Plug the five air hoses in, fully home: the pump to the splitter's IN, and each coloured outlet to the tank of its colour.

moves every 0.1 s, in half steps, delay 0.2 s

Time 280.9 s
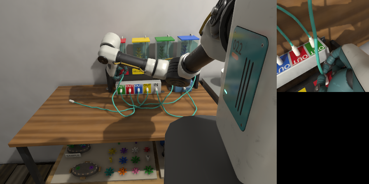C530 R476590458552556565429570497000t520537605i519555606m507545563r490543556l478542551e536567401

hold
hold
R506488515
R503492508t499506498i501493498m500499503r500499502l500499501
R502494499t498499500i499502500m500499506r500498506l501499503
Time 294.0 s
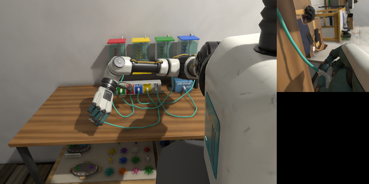C530 R452607378436575480530500404002t519535606i520557608m507546562r489544555l478542550e553568415

B446514456
B452512460
B465509470
B481505483
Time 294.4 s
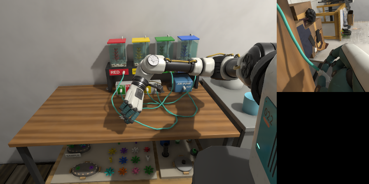C530 R488606379434574489517501401002t519535606i520557608m507546562r489544555l478542550e594568402

hold
hold
hold
hold
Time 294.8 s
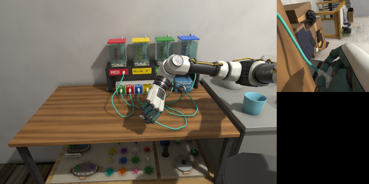C530 R498606379433574492512500401002t519535606i520557608m507546562r489544555l478542550e602570398

hold
hold
hold
hold
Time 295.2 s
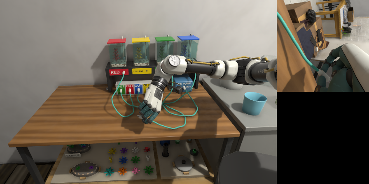C530 R497606380433574492512500401002t519535606i520557608m507546562r489544555l478542550e602568399

R496494519505508497500
R494488541508516494500
R494484558513526491500
R491484564514532488500
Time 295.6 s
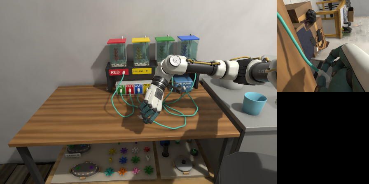C530 R497606381434575494511501401002t519535606i520557608m507546562r489544555l478542550e602568399

R492484566514536488500
R492482569511536488500
R494482569511538488500
R493482568511538488500
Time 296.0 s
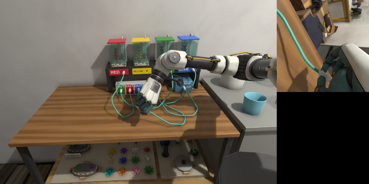C530 R495604396442580516488510401002t519535606i520557608m507546562r489544555l478542550e602564401

R497482566509538489500
R497484563506538488500t500509496i501490494m500499501
R502484562505540489500t500508497i501491495
R502484559506540491500i501490494
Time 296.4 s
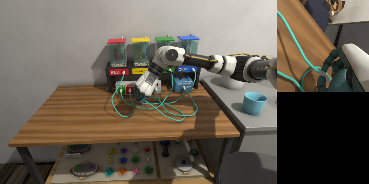C530 R495601409453582532467517407002t519535606i520557608m507546562r489544555l478542550e599566400

R505482557504540492500i502491495
R505482553504540495500
R508484550504540495500
R509484548504540495500
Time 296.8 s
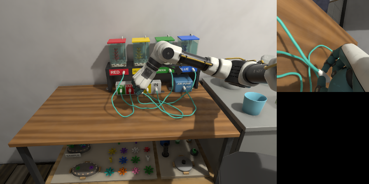C530 R496599422470584545444523420001t518535606i519557608m507545563r489544555l478542550e595571399

R510484546503542498500
R511486544503540501500t501509496i500490494
R514486541504540502500t501508496i500491494
R514486539504540502500
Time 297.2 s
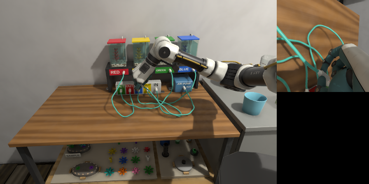C530 R498596434488584553423526442001t518535606i521557608m507545563r489544555l478542550e591574398

R516486537506542501500t501508497
R515486536507540503500
R517488535507540503500
R518488534508540504500
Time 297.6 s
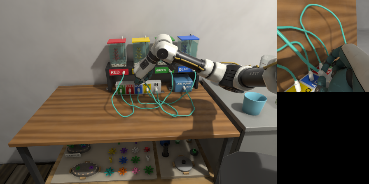C530 R501594443503583556409526466001t518535606i519557608m507545563r489544555l478542550e589576397

R519490535508540504500
R518490536508538504500
R513496537507530503500
R509498535507518503500
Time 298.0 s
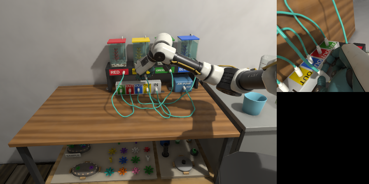C530 R505593450516580557403524494001t518535606i519557608m507545563r489544555l478542550e586579396

R508500522504508502500
hold
hold
hold
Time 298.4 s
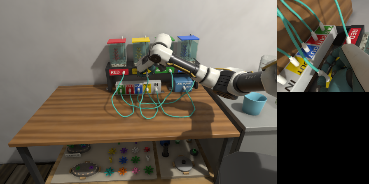C530 R507593456521579558403522506001t518535606i519557608m507545563r489544555l478542550e584580395

hold
R500494500498488494500
R501494504496480491500
R500494510495484493500
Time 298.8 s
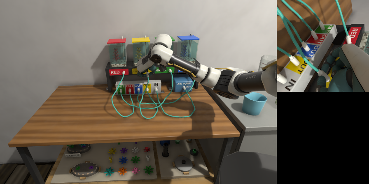C530 R507593456521579558403522505001t518535606i519557608m507545563r489544555l478542550e584580396

R501494512
R500494510
R500494507
hold
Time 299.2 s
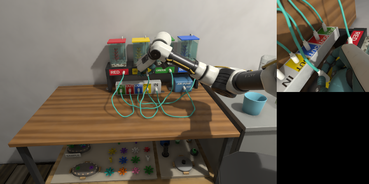C530 R507593458519580558404526496001t518535606i519557608m507545563r489544555l478542550e583578396

Rt501509496
R503496501t501511494i502489493
Rt501513493i502487492
Rt500512494i499488492
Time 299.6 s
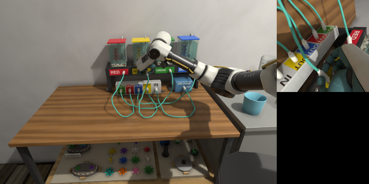C530 R507592459519580558404526496001t519535606i520557607m507545563r489544555l478542550e582578396

Rt501513494i497488492
Rt501514493i500486491
Rt502516491i501484489
Rt502518490i503483488
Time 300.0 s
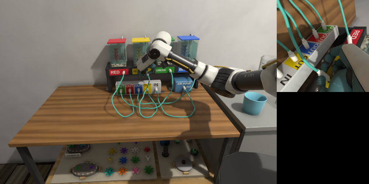C530 R507593459519579558404526496001t519535606i520557607m507545563r489544555l478542550e582578396

hold
R503494501t501515492i503485490
R502494503t501513494i503487492
R502492503t500511494i502488492
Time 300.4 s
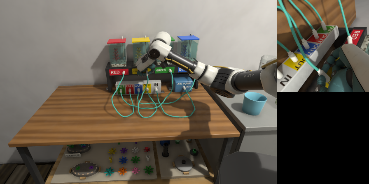C530 R507593460519580558404526496000t519535606i519557607m507545563r489544555l478542550e582578396

Rt500510495i502489493
R501488502
R501488502t499509496i502490494
R501486502
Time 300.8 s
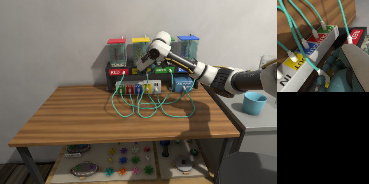C530 R507593460519580557404526496001t520535606i519557607m507545563r489544555l478542550e581578396

R503486501
R501486502t499508496
R501486502
R501486502i502490494
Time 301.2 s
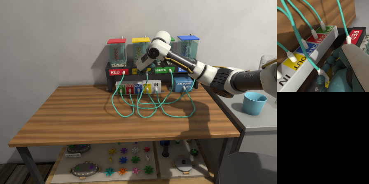C530 R506592459519580557404526496001t520535606i518557608m507545563r489544555l478542550e581578396

hold
Rt498508496
Rt497508496
hold
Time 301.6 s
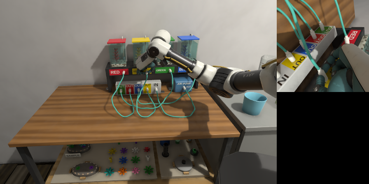C530 R506591459519580557404526496001t521535606i518557608m507545563r489544555l478542550e580578396

hold
R503492493
R504492485
R502494482
R500496483t499507497i502492495
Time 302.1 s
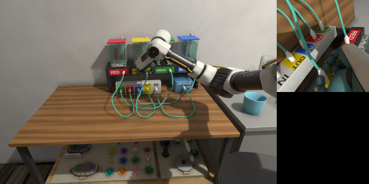C530 R506591459519579558404526496002t520534606i518557608m507545563r489544555l478542550e581578397

Rt499504499i501495497
R501496494t499503499r500500501l500499501
Rr500499501
hold
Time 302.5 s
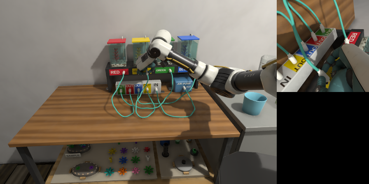C530 R506590457519579558404526496002t518534606i519557608m507545563r489544555l478542550e582578396

hold
R504504495t499505498m500500501
R505510494t500508496i502492495
R505508494t500509496i502491495l501500500
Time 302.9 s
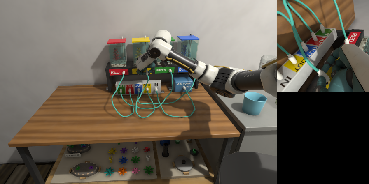C530 R506590457519579558404526496002t518534607i518557608m507545563r490543556l478541551e582578396

hold
Rm500500499
hold
hold
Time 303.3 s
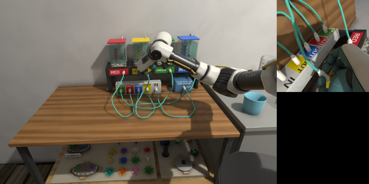C530 R507592456519579558404526496001t518535606i519557608m507545564r490543556l478541551e584578396

R501498502
R502498506
R502496511
R501494512
R501494509
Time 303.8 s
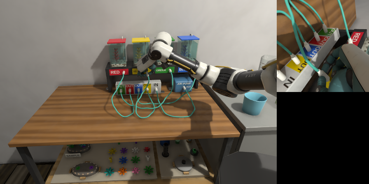C530 R507593457519579558404526496001t518535606i519557608m507545563r490543556l478541551e584578396

R500494507
hold
Rt500509496i501490494
Rt500511495i502488492
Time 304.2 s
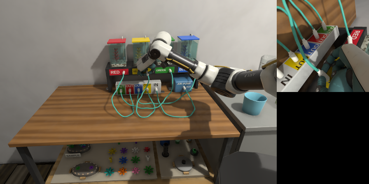C530 R507592459519580557404526496001t518535606i519557608m507545563r490543556l478541551e582578397

Rt501513494i503486491
Rt501515493i504485490
Rt501517491i504483488
R504496502t501515492i504484489r500501499
